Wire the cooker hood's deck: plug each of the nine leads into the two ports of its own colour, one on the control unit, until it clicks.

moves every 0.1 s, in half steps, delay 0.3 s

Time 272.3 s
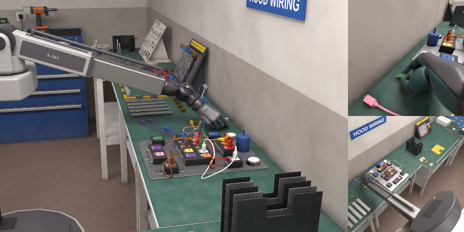C520 R555672700557576531548500412000t517539619i518562622m506533579r492529571l483531562e488627704

Rt501513496i502484496m500499496r500500496l500501498
Rt501512497i502486497m500500497r500500496
Rt501511497i502489497m500500497
Rt501513495i502486496m500501498r500500497
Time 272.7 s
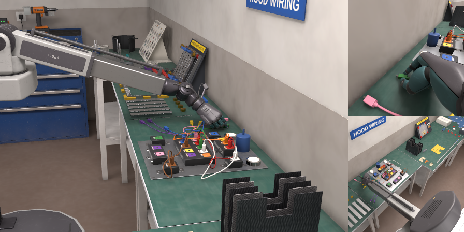C520 R555671700557577531548500412000t516539620i516561622m507532574r492528567l483531558e488627704

Rt501515494i502484495m500501498
Rt501516494
hold
hold
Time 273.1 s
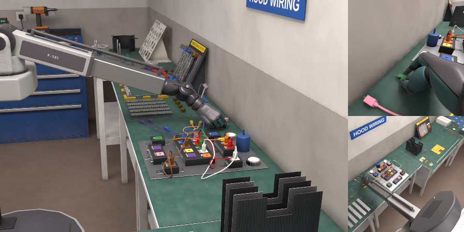C520 R555671700557577531548500412000t516538621i517561622m507532571r492528564l483531557e488627704

R500486500t501518492i503480493
R498468498500498500500t502524488i504474490
R492450494498494504500t502518493i503481494
R484440491494486508500t501511496i501488497
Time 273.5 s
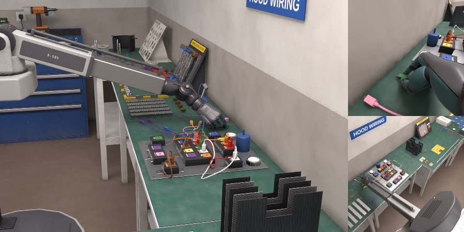C520 R555671700556577531548500412000t516539621i516561622m507533570r492528564l483531556e488626704

R475438487490474512500i501488497
R469444483487464519500
R465452481483460521500
R465458483481458521500t502514495i502487497
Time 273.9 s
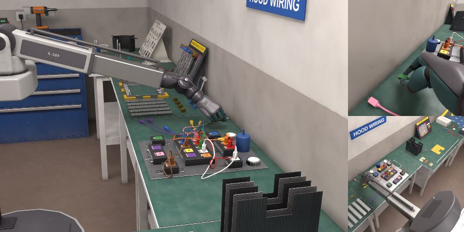C520 R552660699551580532554500416000t514538622i516561622m507533570r492528564l483531556e485614700

R463464483479458519500t502513495i502489497
R461468484479458517500t502514494i502488496
R459472482477460515500t502513495i501489497
R457476482477460515500
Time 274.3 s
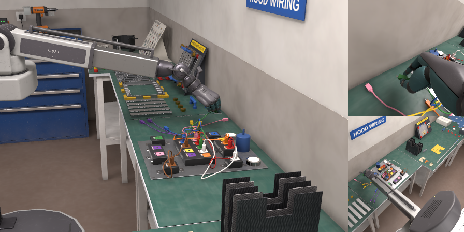C520 R544650696529590533576500435000t514537622i516560622m507533570r492528564l483531556e481601692

R455480482474458513500i502488497
R455480482474458509500t502512496
R455484480474458507500
R455486478472460507500
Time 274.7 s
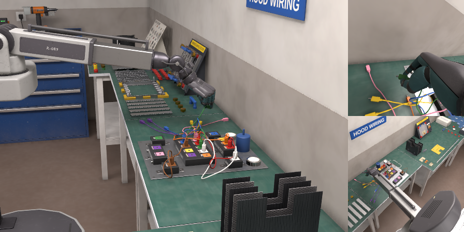C520 R534645692510597523592500461000t514538622i516561622m507533570r492528564l483531556e477593686

R455488476472460505500
R453490476472460503500
R453492476474460499500
R455494474474458497500
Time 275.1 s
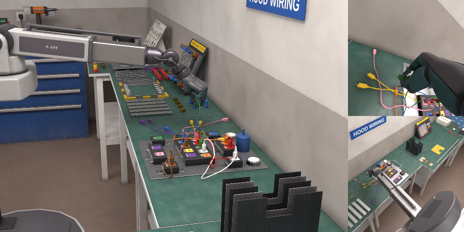C520 R524641687501600504600499490000t514537622i516560622m507533570r492528564l483531556e469588682

R455496470474460495500i501490497
R455498470472460495500t503514494
R455500470474460493500
R457502468476460491500
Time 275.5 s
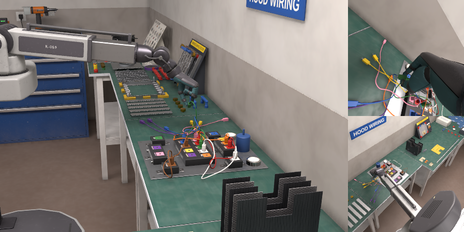C520 R514640680504599485598499521000t514537622i516560622m507533570r492528564l483531556e459587678

R457502466475460487500t502511496i502487497
R457504466475458485500
R459508464477460485500
R461510464479460483500
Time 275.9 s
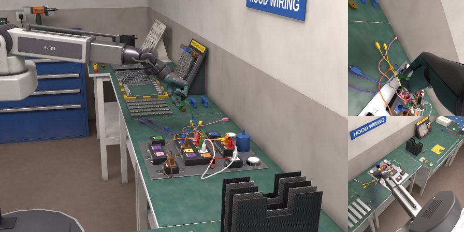C520 R506639674515594471589500546000t514538621i516561622m507533570r492528564l483531556e450588674

R461512464481460481500
R461516464481458481500t503515494
R461520464483458481500t503513495i502489497
R463524463485460479500t503515494i502488496
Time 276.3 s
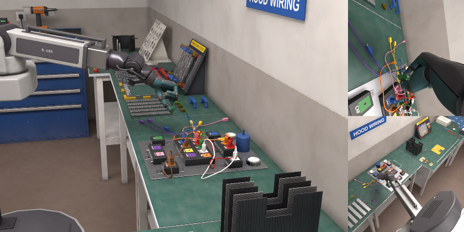C520 R497640666537586464571499570000t514537622i516560622m507533570r492528564l483531556e437591666

R464530461487460476500t502513495i501489497
R467534463489462476500
R473536471493476484500t502514495i502487497
R479534479496490494500t503512496i502488497
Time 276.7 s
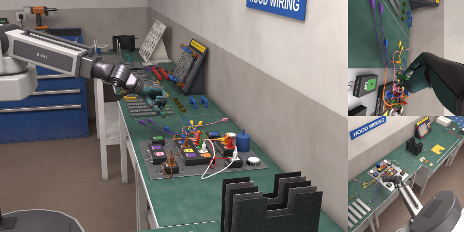C520 R489644659560574469547499588000t515537622i517560622m507533570r492528564l483531556e425598655

R485530485
R492524488t503513495
R496516494
hold
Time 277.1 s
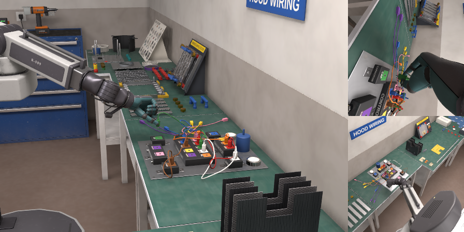C520 R483651653573564478530499595000t514537622i516560622m507533570r492528564l483531556e419607646

hold
hold
hold
hold
